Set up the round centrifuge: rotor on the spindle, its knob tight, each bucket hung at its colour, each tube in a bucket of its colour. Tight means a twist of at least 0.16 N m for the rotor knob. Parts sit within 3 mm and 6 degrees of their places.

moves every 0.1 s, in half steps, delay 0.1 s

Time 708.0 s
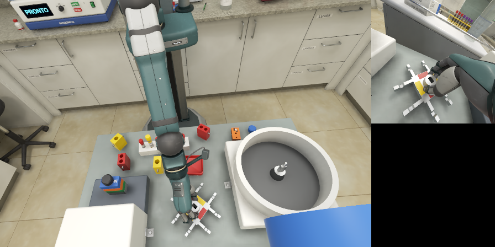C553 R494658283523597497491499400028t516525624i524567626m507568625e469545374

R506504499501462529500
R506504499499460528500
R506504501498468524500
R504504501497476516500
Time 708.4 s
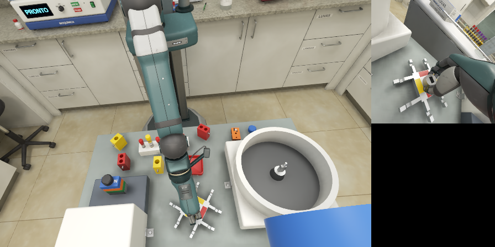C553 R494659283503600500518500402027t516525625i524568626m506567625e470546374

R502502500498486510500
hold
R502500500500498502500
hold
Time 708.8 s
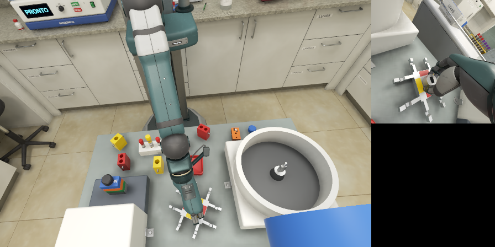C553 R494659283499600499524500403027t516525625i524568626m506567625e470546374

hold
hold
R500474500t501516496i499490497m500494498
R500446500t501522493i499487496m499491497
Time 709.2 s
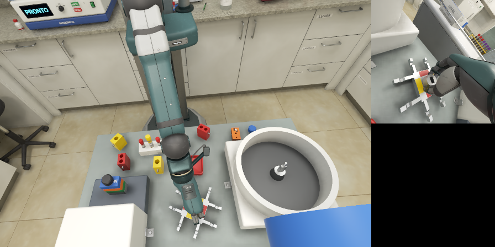C553 R495657283498600500524500403027t515525625i524568626m506567625e470545374

R500418500t501523493i498486496
R500402502500498502500t502524493i498485496m500490497
R505396505t504523493
R514400513500496500500
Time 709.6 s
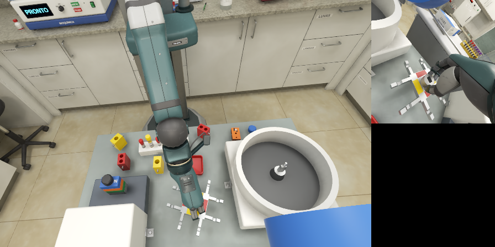C553 R495638284498600499525500403022t513528624i525568626m506562624e469532380

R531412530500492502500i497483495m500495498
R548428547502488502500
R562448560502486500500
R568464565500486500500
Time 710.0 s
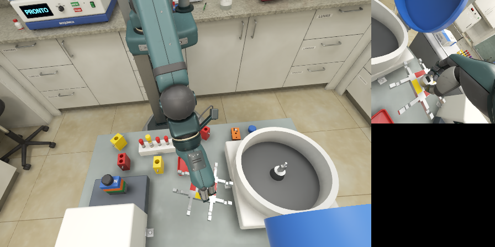C553 R504622293497600499533500406022t514528624i525568626m506562624e472519389

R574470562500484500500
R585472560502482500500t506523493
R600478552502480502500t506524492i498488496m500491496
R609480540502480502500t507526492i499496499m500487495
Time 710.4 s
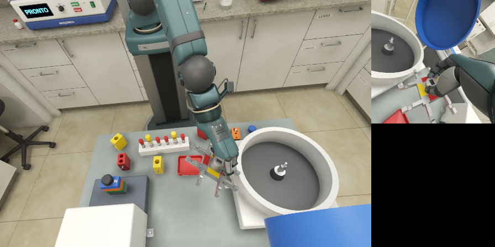C553 R521615305496600498545500411005t516539621i522554622m506562624e477513396

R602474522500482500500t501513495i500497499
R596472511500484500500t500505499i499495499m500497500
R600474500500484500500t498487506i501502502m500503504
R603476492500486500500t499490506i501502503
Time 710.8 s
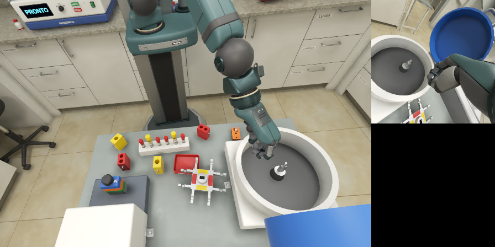C553 R542609307496600497556500417000t516545620i523556623m506556622e485515398

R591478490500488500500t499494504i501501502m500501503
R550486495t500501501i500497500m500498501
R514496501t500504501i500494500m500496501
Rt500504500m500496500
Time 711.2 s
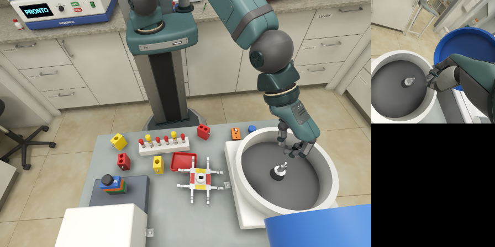C553 R554606306496600497561500420001t515539624i524555625m506556625e490520396

R496498499500500500500t500496500i500502500m500505500
R472496499501500504500t500481500i501519500m500518500
R441494498503502507500t500475500i501524500m500520500
R409506498504504509500i500519500m500517500
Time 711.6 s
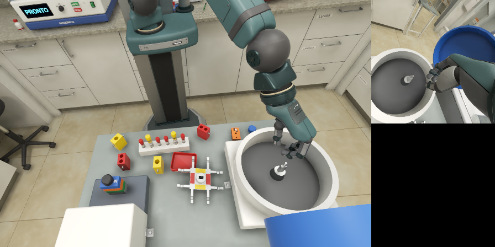C553 R550606306494600498560502420019t515530625i524563626m506565625e489519396

R391526497506502513500i499510500
R387550494506502513500
R393568495508502514500i500502500m500502500
R407576496506502511500
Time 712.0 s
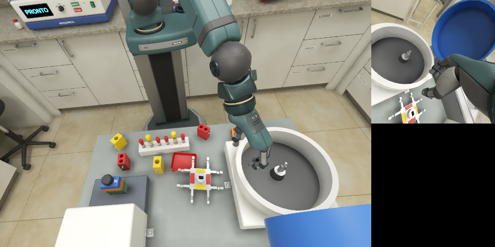C553 R524616305484599503558512419047t515516624i524578626m506578625e480516394

R419578496504504509500
R434578496503504507500
R446576496503504505500
R452578497502504502500
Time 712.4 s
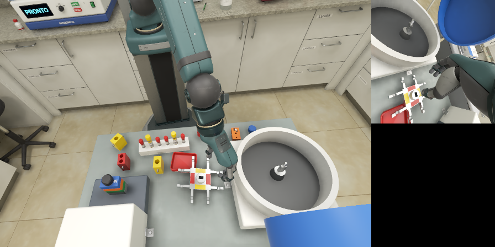C553 R509632305479598506555517418048t515515624i524578626m506578625e477522388

R456578498502504502500
R464570498502504502500
R472556499500504500500
R482534499
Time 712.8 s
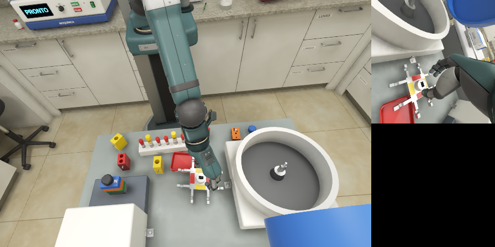C553 R502648304479597508552518417048t515515624i524578626m506579625e475529383

R492514501
R496504499500500500500
hold
hold
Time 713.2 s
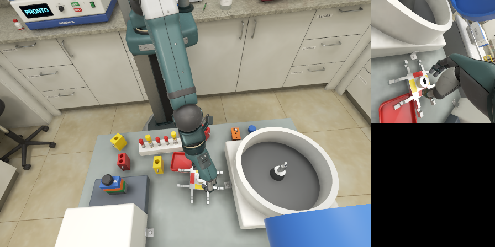C553 R500650304478597508552518416048t515515624i524578626m506579625e475530382

hold
R502512502502506498500
R503524505507510495500t500504500i500496500m500496500
R501530504505508497500t500505500i500497500m500498500
R499530504502504498500t500505500i500495500m500496500
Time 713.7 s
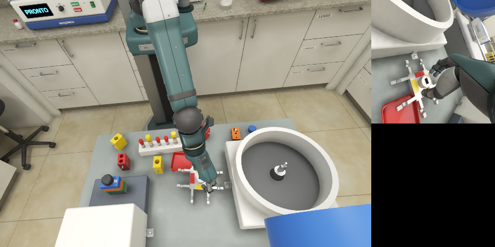C553 R501653305481597511548520415045t515517624i524576626m506577625e475533380

R497520504t500505500i500493500m500495500
R498510502t500504500m500495500
Rt500504500i500493500m500495500
R500502502t500504500i500493500m500495500
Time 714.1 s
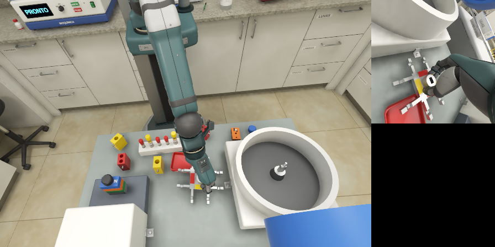C553 R500657306481597512547520414033t515523624i524569626m506571625e476535380

Rt500504500i500498499m500495500
Rt500499500m500495500
Rt500501500i499497499m500499500
Rt500506499i499493499m500498499
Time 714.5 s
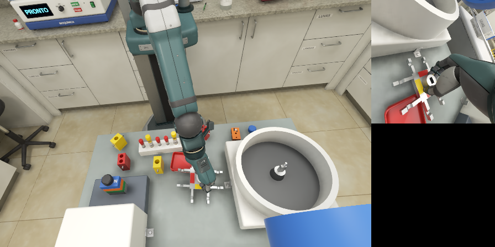C553 R501657306481597512547520414030t515523625i524567625m506567626e476535380

Rt501511498i499492499m500497498
R500496500t501514497i499492499m500495498
R500474500t502520494i498489497m500493497
R500448500t502523493i498487496m500491496
R498420500498502498500t502524492i498485495m500490496
